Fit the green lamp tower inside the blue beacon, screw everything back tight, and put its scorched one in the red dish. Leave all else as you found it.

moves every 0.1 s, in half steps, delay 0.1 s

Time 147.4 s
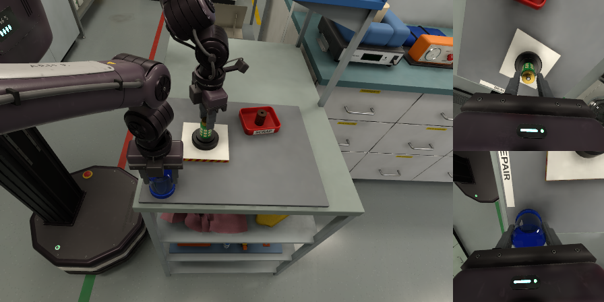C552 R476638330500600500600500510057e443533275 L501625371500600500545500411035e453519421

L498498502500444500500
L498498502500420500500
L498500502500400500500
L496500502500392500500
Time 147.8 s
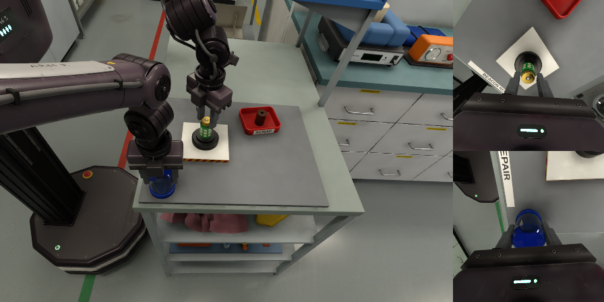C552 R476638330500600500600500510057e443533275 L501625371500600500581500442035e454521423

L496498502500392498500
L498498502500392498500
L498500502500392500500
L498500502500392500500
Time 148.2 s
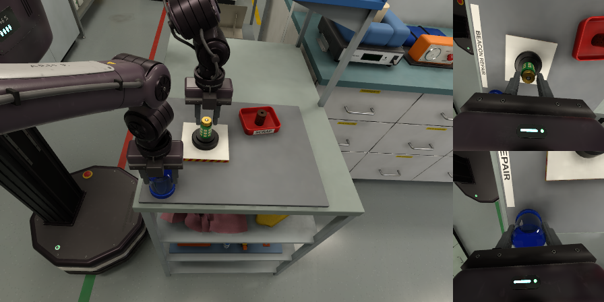C552 R476638330500600500600500510057e443533275 L501625370500600500598500521035e457528427

L496498502500392500500
L496498502500392500500e504516500
L498498502500392500500e500502494
L498498502500392500500e500502494
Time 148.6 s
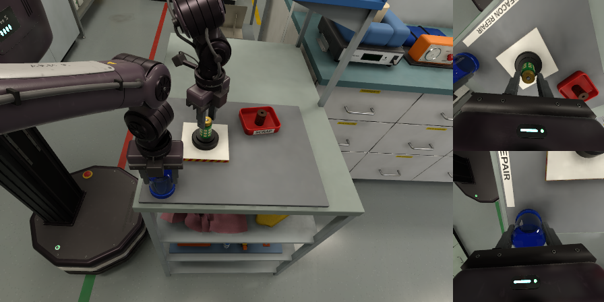C552 R476638330500600500600500510057e443533275 L501625371500600500550500587035e459533428

L496500502500392500500e500502496
L496500502500392500500e500502496
L498498502500392500500e502508496
L498498502500390500500e502508496
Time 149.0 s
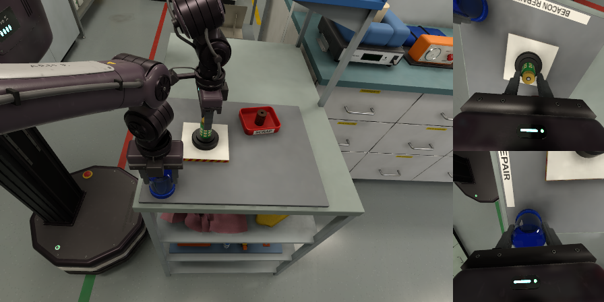C552 R476638330500600500600500510057e443533275 L501625371500600500470500595035e459533428

L498500502500390500500e500500494
L498498502500392500500e500502494
L496498502500392500500e500502498
L496500502500390500500e500500496
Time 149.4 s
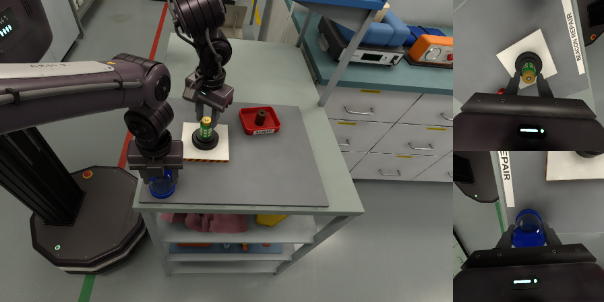C552 R476638330500600500600500510057e443533275 L501625370500600500409500542035e459533428

L498498502500392500500e502506494
L498498502500392500500e502508496
L498498502500392500500e500500494
L496498502500390500500e500500494
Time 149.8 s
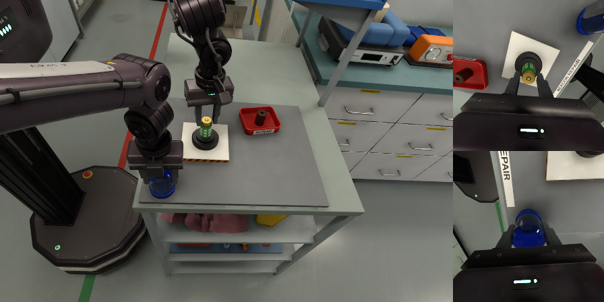C552 R476638330500600500600500510057e443533275 L501625371500600500408500460035e459534429

L496498502500394500500e500502496
L496500502500410500500
L498500502500432500500e500502494
L498500502500462500500
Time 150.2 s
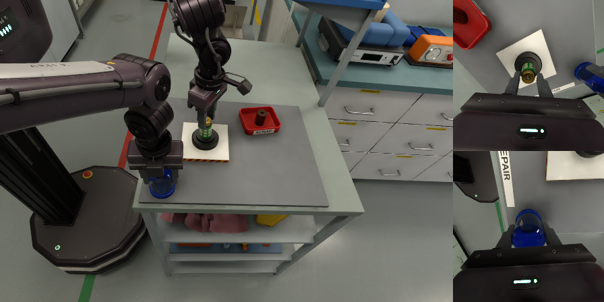C552 R476638330500600500600500510057e443533275 L501625370500600500458500409035e459534429

hold
L496498502
hold
L498498502500500500478
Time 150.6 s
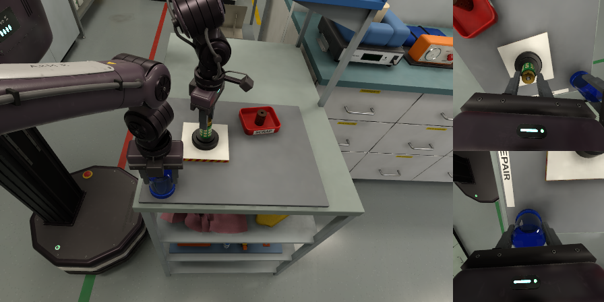C552 R476638330500600500600500510057e443533275 L501625370500600500468500405035e459533428

hold
hold
hold
hold
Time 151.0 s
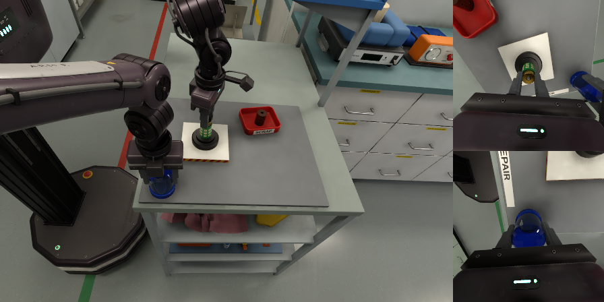C552 R476638330500600500600500510057e443533275 L501625371500600500468500405024e459533428

hold
L496500502498506500500
L496500502498528500500
L496500502500554500500
L496500502500580500500e493478486
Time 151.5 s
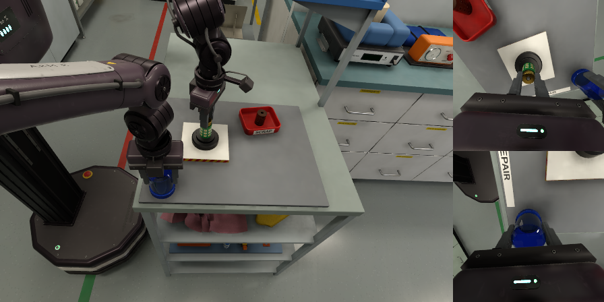C552 R476638330500600500600500510057e443533275 L501625371500600500460500409024e458533428

L496500502500600500500
L496500502500608500500
L498500502500608500500
L498500502500608500500e489474479
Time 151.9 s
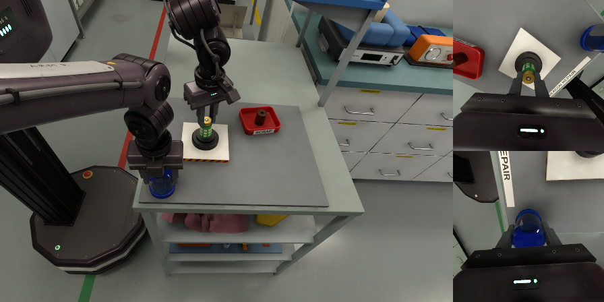C552 R476638330500600500600500510057e443533275 L501625370500600500410500457024e457527426

L498500502500608500500
L498500502500608500500e497496490
L498500502500608500500e502506496
L498500502500608500500e502506496
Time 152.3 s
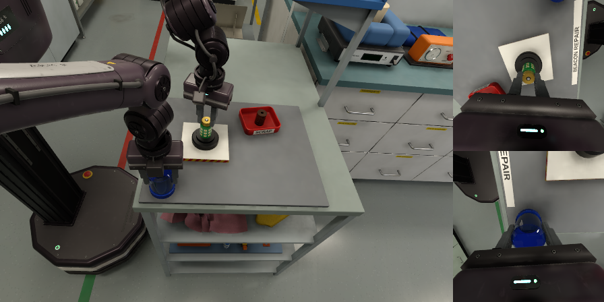C552 R476638330500600500600500510057e443533275 L501625370500600500407500538024e455522424

L498500502500610500500e502506496
L498500502500610500500e502506494
L498500502500608500500e500504494
L498500502500608500500e502506494
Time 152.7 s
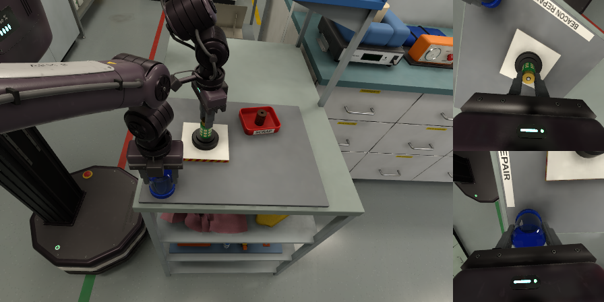C552 R476638330500600500600500510057e443533275 L501625371500600500466500594024e455522424

L498500502500608500500e502504494
L498500502500608500500e502504494
L498500502500610500500e502506494
L498500502500608500500e502506494
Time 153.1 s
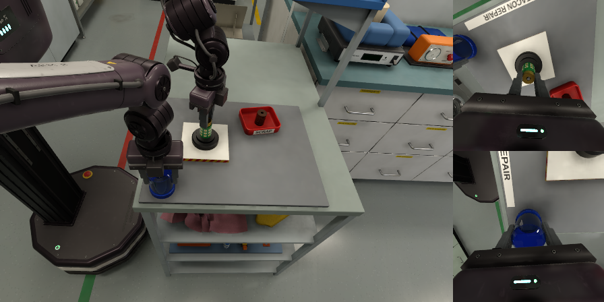C552 R476638330500600500600500510057e443533275 L501625371500600500547500588024e455522424

L498500502500608500500e502506494
L498500502500610500500e502506494
L498500502500610500500e499502492
L498500500500608500500e500504494
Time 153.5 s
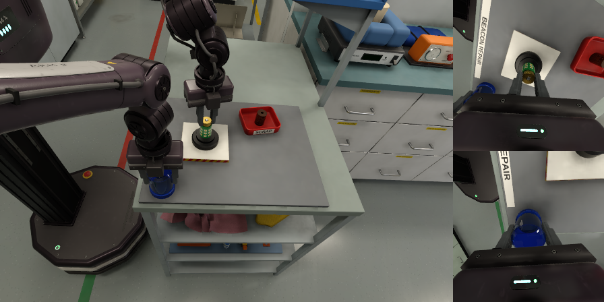C552 R476638330500600500600500510057e443533275 L501625371500600500597500525024e455522424

L498500500500608500500e502506496
L498500500500610500500e502506496
L498500500500606500500
L498500500500590500500
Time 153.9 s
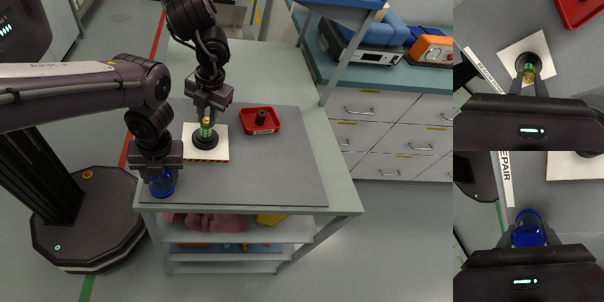C552 R476638330500600500600500510057e443533275 L501625371500600500583500445024e455522423

L498500500500570500511
L496500502500538500500
hold
hold
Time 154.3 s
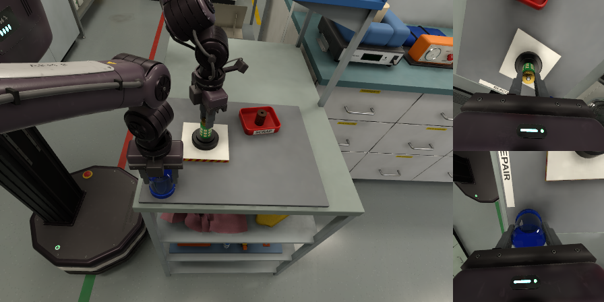C552 R476638330500600500600500510057e443533275 L501625371500600500545500411024e453519421

hold
L498498502
L498498502500494498500
L498498502500462498500
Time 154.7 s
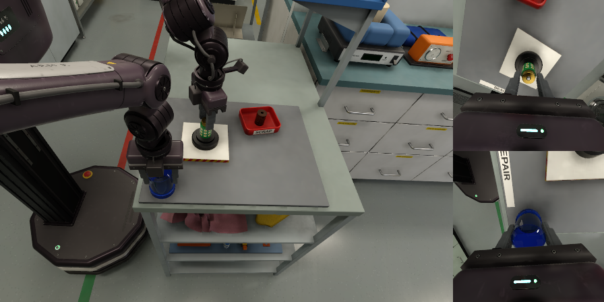C552 R476638330500600500600500510057e443533275 L500625371500600500545500410035e453519421

L498498502500426500500
L498498502498406500500
L498498502500396500500
L498500502500392500500
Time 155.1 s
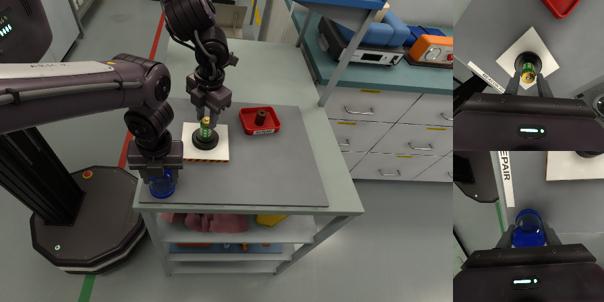C552 R476638330500600500600500510057e443533275 L501625370500600500581500441035e455522424

L498500502500390500500
L496500504500390500500
L496498502500392500500
L498498502500392500500
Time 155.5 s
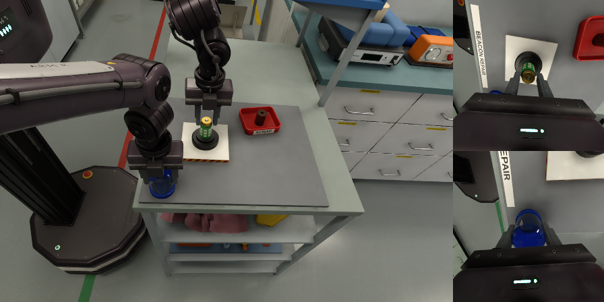C552 R476638330500600500600500510057e443533275 L501625371500600500598500521035e457529427

L498498502500394500500e506524502
L496500502500400498500e502510502
L496500502500412498500
L496498502500448500500e500502494
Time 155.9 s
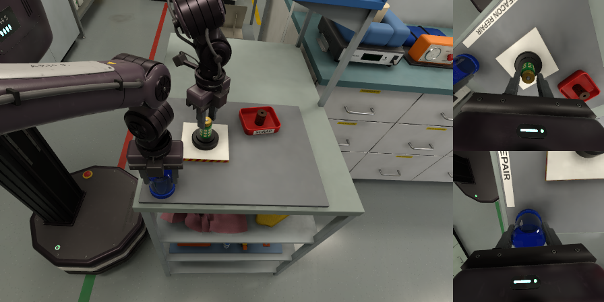C552 R476638330500600500600500510057e443533275 L501625371500600500553500585035e459533429

L498498502
hold
L498500502500500500478
hold
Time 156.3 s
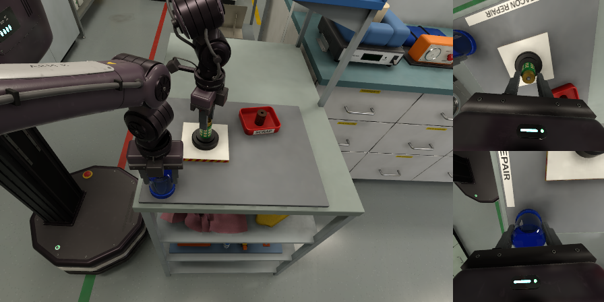C552 R476638330500600500600500510057e443533275 L501625370500600500532500595035e459533428

hold
hold
hold
hold
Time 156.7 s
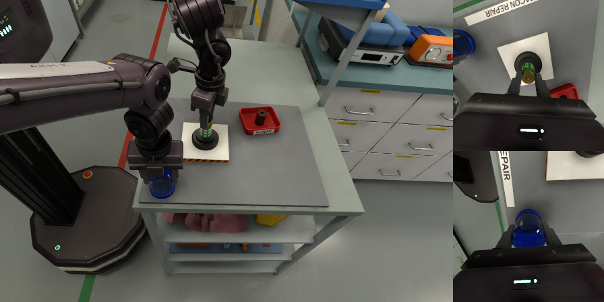C552 R476638330500600500600500510057e443533275 L501625371500600500532500595025e459533428

L496498502500508500500
L496498502500544500500
L496498502500582500500
L496498502500602500500
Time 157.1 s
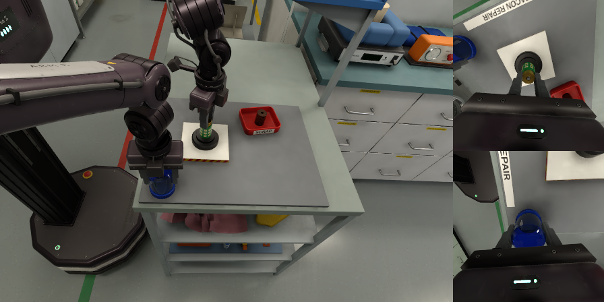C552 R476638330500600500600500510057e443533275 L501625371500600500545500589024e458532428

L496498502500608500500
L498498502500608500500
L498498502500608500500
L498498502500608500500
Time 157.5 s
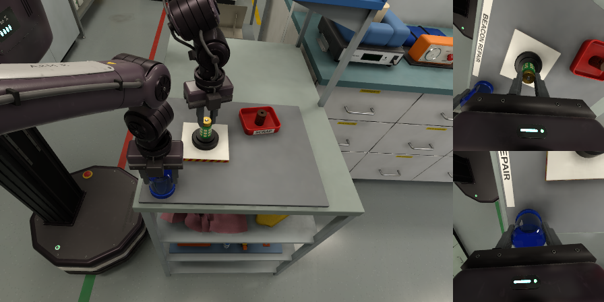C552 R476638330500600500600500510057e443533275 L501625370500600500596500529024e456527426

L498498502500606500500e493486486
L498498502500586500500
L498498502500564500500e499500492
L498498502500548500500
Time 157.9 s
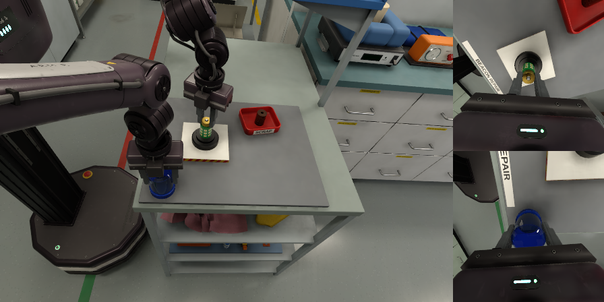C552 R476638330500600500600500510057e443533275 L501626370500600500590500455024e455522423

L498498502500538500500e502506496
L498498502500530500500
L498498502500524500500
L498498502500516500500
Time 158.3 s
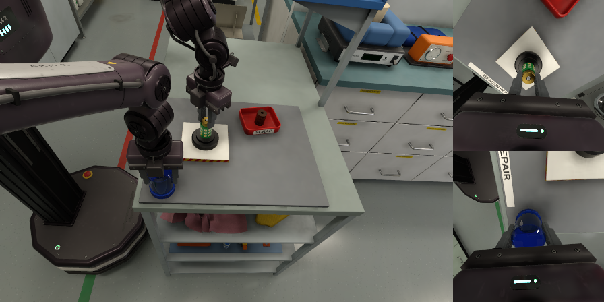C552 R476638330500600500600500510057e443533275 L501626370500600500572500431024e455522423

hold
hold
L498498502500504500520
hold
hold
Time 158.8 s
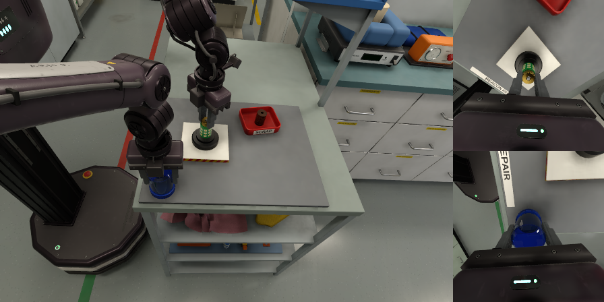C552 R476638330500600500600500510057e443533275 L501626371500600500568500427024e454522423

hold
hold
hold
L496494502
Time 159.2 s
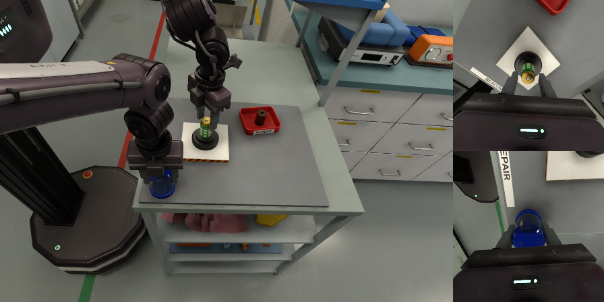C552 R476638330500600500600500510057e443533275 L501625370500600500567500426044e454522423

L494476506500498500500
R498496502 L489458515500494500500
R500478504500498498500 L473458546500486500500
R503456512500494498500 L455468577500476500500
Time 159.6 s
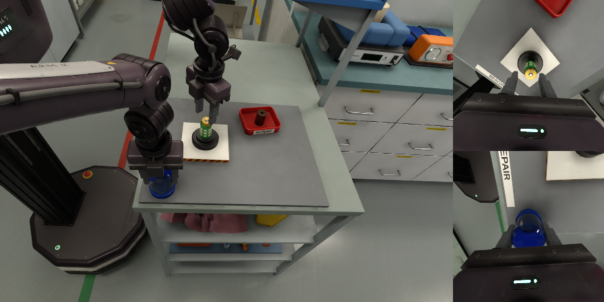C552 R476638330500600500600500510057e443533275 L499619373500600500569500428044e453518425

R514438533500480500500 L444476592500472500500
R527430552500464500500 L442482596500470500500
R536434564498454500500 L444486596500470500500
R540440570500450500500 L446488592500470500500
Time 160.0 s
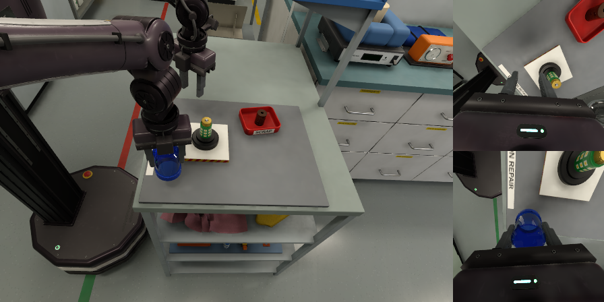C552 R481624338500600501596499529057e444527278 L488615393500600500583500445044e449512446

R541444572500448500500 L447488585500472500500
R541444572500448500500 L453488575500476502500
R541446574500448500500 L463492554500482502500
R541450574500446498500 L476494536500488500500e486518539
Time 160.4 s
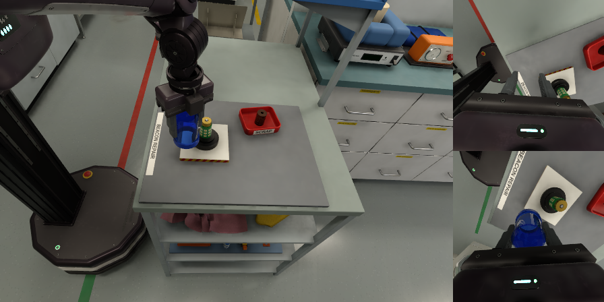C552 R490612354499600500576500565057e449519294 L477612411500600500593499463044e440510466

R543472573500446498500 L487496517502494500500
R540498570502448500500
R527542542502466500500 L498500498
R511576515500486498500
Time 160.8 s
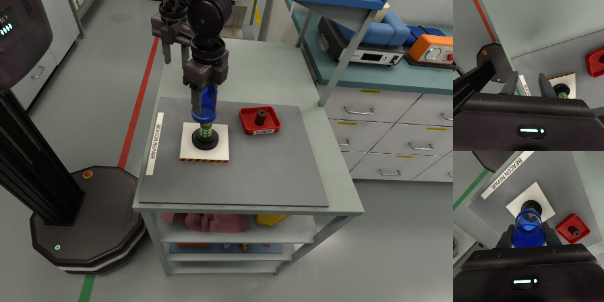C552 R500609370499600501546500589057e453516313 L475612414501600500594500466044e438512472

R500576500
R496556498
R496540496
R496528498
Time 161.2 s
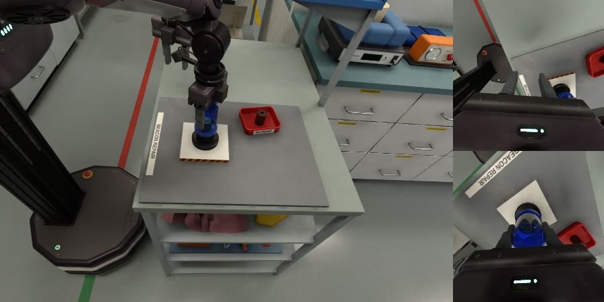C552 R500624371500600500543500590057e457524317 L475612414500600500594500466044e438512472

R498512498
hold
R498498498
hold
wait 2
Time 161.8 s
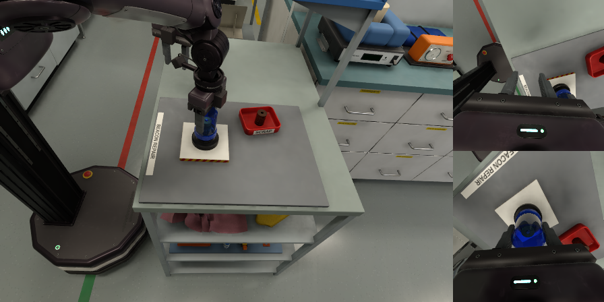C552 R500627371500600500543500590057e457526317 L475612414500600500594500466044e438512472

R498498496 L498498498
L498498496
R496498496
hold
R498498498
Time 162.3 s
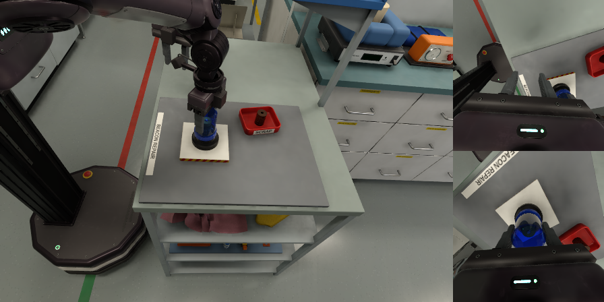C552 R500627371500600500543500590057e457526316 L475612414500600500594500466044e438512472

hold
R498502498
R500506498
R500508498
R500510498
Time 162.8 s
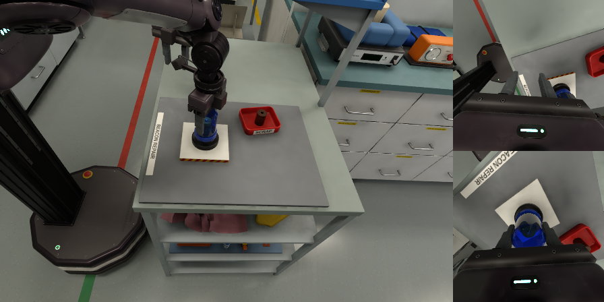C552 R500628371500600500543500590057e457526317 L475612414500600500594500466044e438512472

R498508498
R498504498
hold
hold
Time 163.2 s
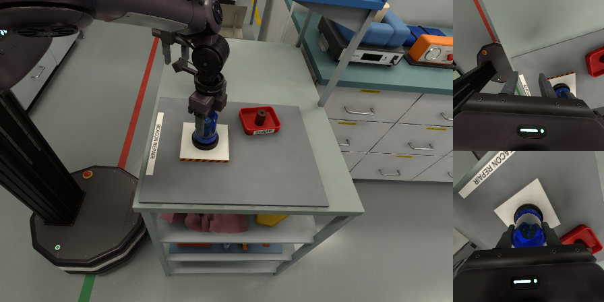C552 R501629371500600500543500590057e458527317 L475612414500600500594500466044e438512472

R498502498500526500500
R498502498500558500500
R498502498500584500500
R498502498502600500500
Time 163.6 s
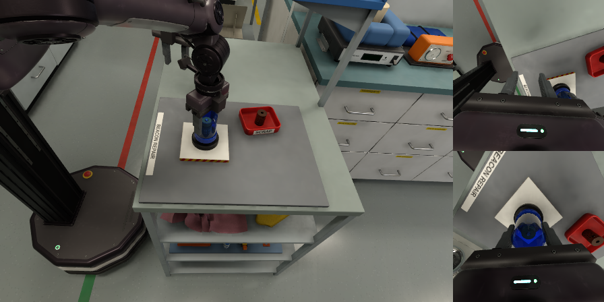C552 R501629371500600500567500574057e458529316 L475612414500600500594500466044e438512472

R498502498502608500500
R498502498500610500500
R498502498500610500500e506528498
R498502498500610498500e502510500
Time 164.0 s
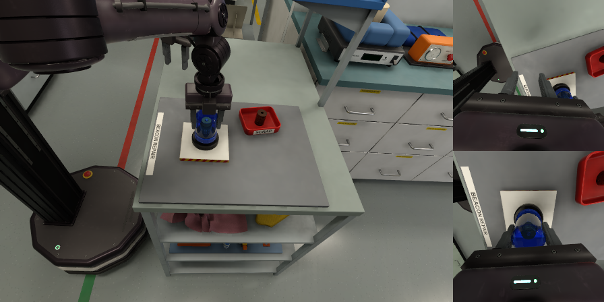C552 R501629371500600500600500502057e460535313 L475612414500600500594500466044e438512472

R498502498500610498500e500502502 L498500498
R498502498500610498500e500502504
R498502498500610498500e500500506 L498498498
R498502498500610498500e502506506
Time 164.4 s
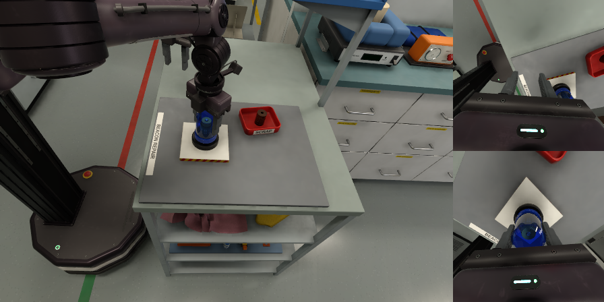C552 R501629371500600500569500427057e460536313 L475612414500600500594500466044e438512471

R498502498500610498500e502506508
R498502498500612498500e500502504
R498502498498610500500e501502508
R498502498498610500500e501500508
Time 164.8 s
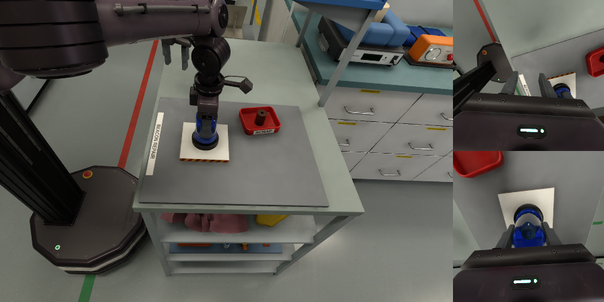C552 R501629371500600500492500400057e460536313 L475612413500600500594500466044e438512471

R498502498498610500500e503506510
R498502498498610500500e500502506
R498502498498610500500e500502506
R498502498498610500500e500502506
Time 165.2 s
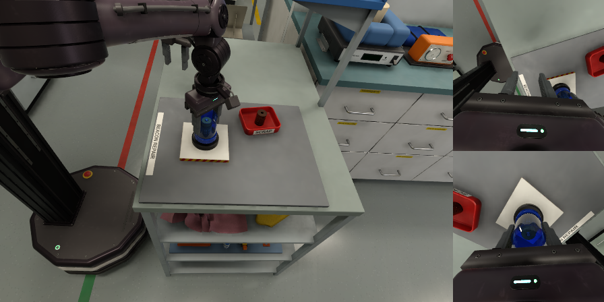C552 R501629370500600500421500439057e460536313 L475612413500600500594500466044e438512471

R498502498498610500500e501500508
R498502498500608500500e502508506
R498502498500610500500e502506508
R498502498500610500500e500502504
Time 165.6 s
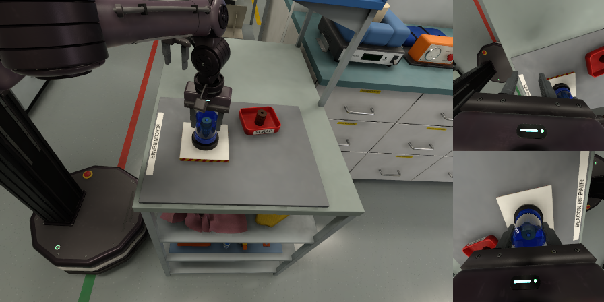C552 R501630370500600500402500518057e460536313 L475612413500600500594500466044e438512471

R498502498500610502500e500502504
R498502498500608502500e502506506
R498502498500608500500e502508504
R498502498500608500500
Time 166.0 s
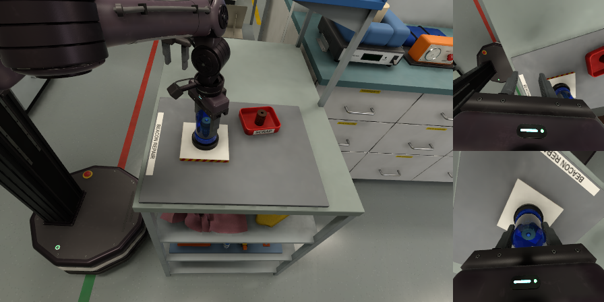C552 R501630371500600500447500585057e460536313 L475612414500600500594500466044e438512471

R498502498500592500500
R498502498500570500510e502514498
R498502498500538500500
R498502498500512500500
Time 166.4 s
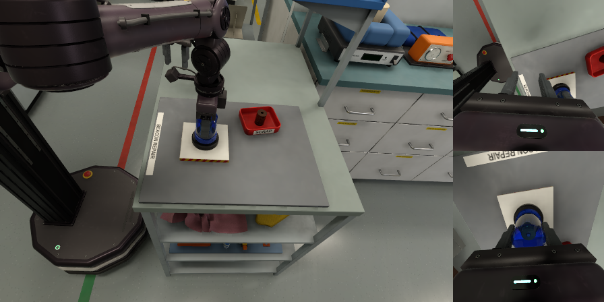C552 R501630371500600500505500600057e460539312 L475612414500600500594500466044e438512471

hold
hold
hold
hold
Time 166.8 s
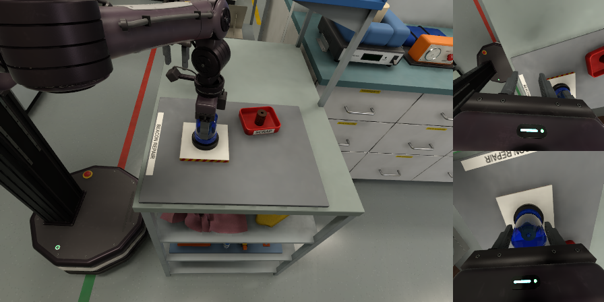C552 R501630371500600500508500600067e460539312 L475612414500600500594500466044e438512471

hold
hold
R498498498500474500500
R498498498500446500500
R498498498500420500500
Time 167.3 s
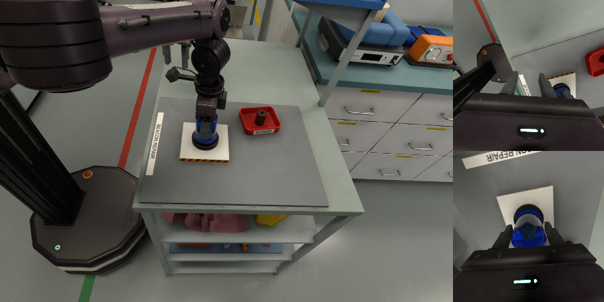C552 R501630370500600500500500600067e460539312 L475612414500600500594500466044e438512472

R498498500500402500500e497478514
R496498498500394500500
R496498498500390500500
R498498498500390500500e495472518
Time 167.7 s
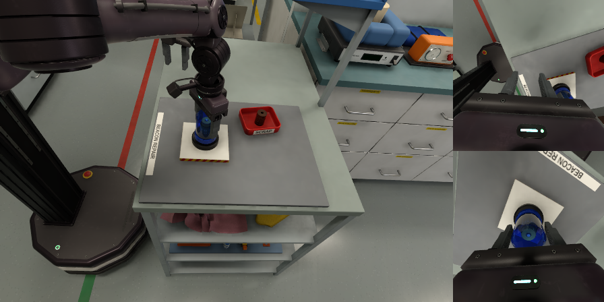C552 R501630370500600500435500576067e460534314 L475612414500600500594500466044e438512472

R498498498500392500500
R498498498500392500500
R498500500500392500500e491472523
R498498498500392500500e493478520
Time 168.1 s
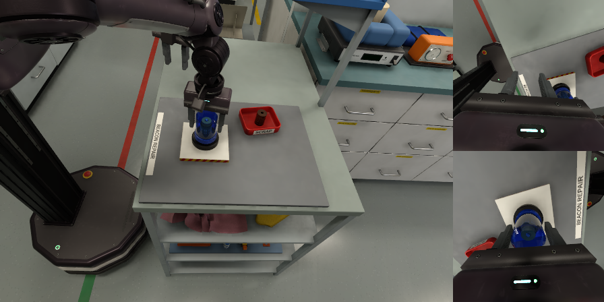C552 R501630370500600499400500503067e458528317 L475612414500600500594500466044e438512471

R498496498500392500500e499494510
R498498498500392500500e500502504
R498500498500392500500e502506502
R498498498500390500500e502506502
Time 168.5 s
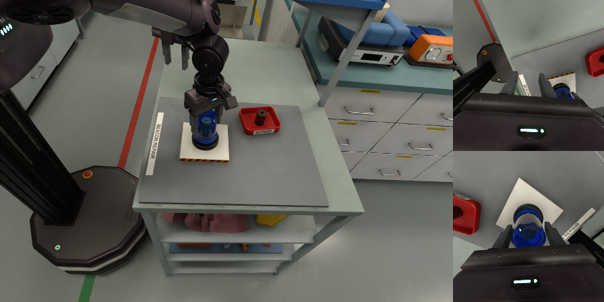C552 R501630371500600499431500428067e457525319 L475612414500600500594500466044e438512471

R498498498500390500500e500502502
R498498498500392500500e500502504
R498498498500392500500e502504502
R498498500500392500500e500500504
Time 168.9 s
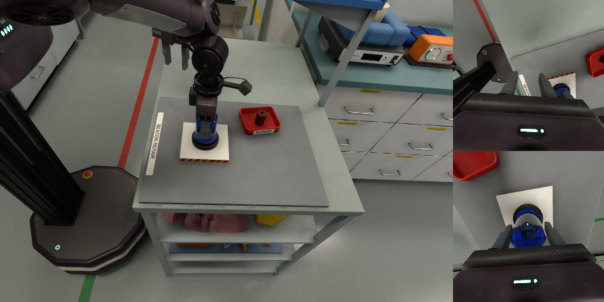C552 R501630370500600499507499400067e457525319 L475612414500600500594500466044e438512472

R498500498500392500500e500500506
R498498498500390500500e502504502
R498498500502390500500e502504500
R498498500500392500500e500502504
